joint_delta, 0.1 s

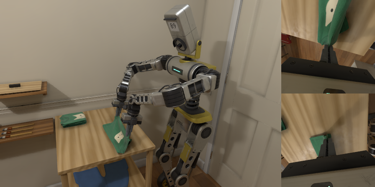R joints 67 50 -91 109 56 -76 156, 431 -218 855, 20 -8 -98, -98 2 -20, 3. L joints 87 23 -112 100 68 -69 -6, 451 74 878, 24 6 -97, -97 2 -24, 3. Torso joints 457. Base. Camera 748 950 1488, -36 -86 -36, -93 38 2

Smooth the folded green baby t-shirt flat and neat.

R486504490516470504517498 L490503481521470516538498 T501 B500500500
